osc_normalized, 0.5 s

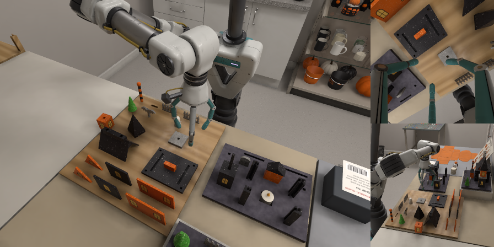R 444 11 119, 0 -2 -100, -91 -42 0, 79, tips 0 -46 200, 40 23 199, -40 23 199. Base. Camera 859 198 651, -60 -30 -74, -46 89 1

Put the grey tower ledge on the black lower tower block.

[-0.083, -0.264, -0.316, 0.007, -0.005, -0.484, 0.10, 0.000, 0.000, 0.000, 0.000, 0.000, 0.000, 0.000, 0.000, 0.000, 0.000, 0.000, 0.000]
